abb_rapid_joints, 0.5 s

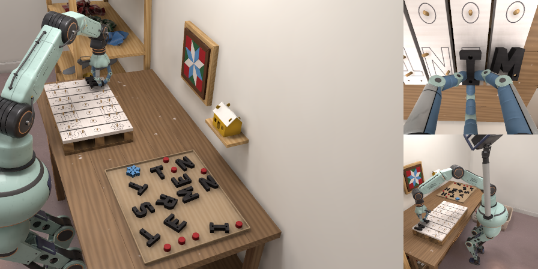R joints -49 46 67 -9 63 -6, 396 467 107, 0 -2 -100, 52 85 -2, 16, tips 0 -15 146, 14 7 146, -15 8 147. Torso joints 246. Base. Camera -41 -1250 1077, 42 70 -58, 88 -46 9
MoveAbsJ [-49.0,45.6,67.2,-8.9,62.5,-5.7], vmax, fine, tool0;
g_MoveTo 15.8;
Set_thumb [0.0,-15.2,146.5];
Set_index [13.8,7.3,146.1];
Set_middle [-14.7,8.3,147.2];
Set_torso [246.2];
Set_base [0.0,0.0,0.0];

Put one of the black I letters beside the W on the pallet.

MoveAbsJ [-48.9,46.3,67.7,-9.1,61.2,-5.4], vmax, fine, tool0;
g_MoveTo 0.7;
Set_thumb [-1.0,-8.1,143.5];
Set_index [9.1,5.1,143.8];
Set_middle [-4.9,0.1,142.0];
